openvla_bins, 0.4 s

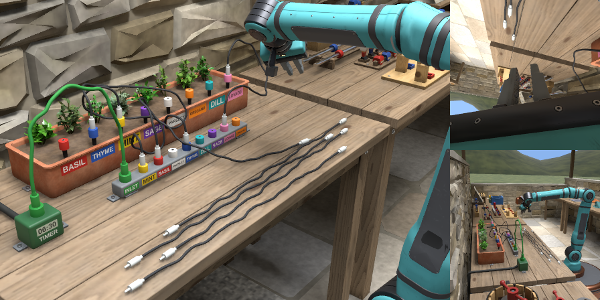R 185 -214 1489, 40 39 83, -91 13 38, 19. Camera 1527, 1 -89 -46

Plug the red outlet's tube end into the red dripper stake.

138 158 157 150 170 164 44
